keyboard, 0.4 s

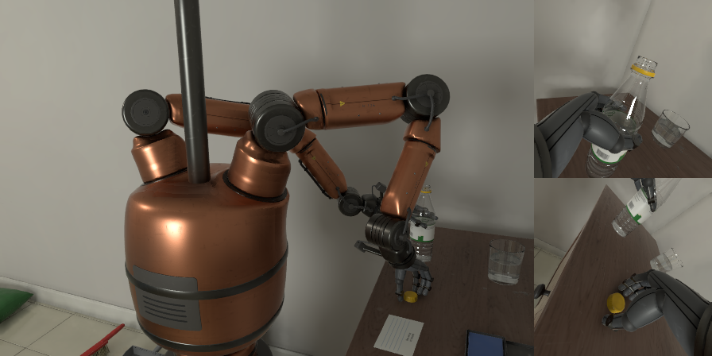R 320 601 986, 0 100 -2, 81 1 59, 47, tips 13 10 105, 18 70 105, 3 69 105, -11 70 102. L 420 504 1181, 70 34 -63, -67 1 -74, 46, tips 13 -14 104, 17 -74 106, 3 -71 105, -11 -75 102. Camera 617, -1 30 95, 100 3 0

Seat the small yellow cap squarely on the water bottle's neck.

R> f4 w1 L> x17 ring 0 1 0
